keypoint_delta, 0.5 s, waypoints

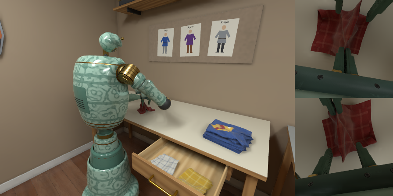R -19 431 1246, -14 94 31, 92 1 39, 54. L -51 427 1330, 12 95 -29, -92 -1 -40, 3. Base. Camera 1320, 0 29 96, 100 1 0

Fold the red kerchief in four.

R486510528500506483515505489 L492503518517487473508487469 B500500500
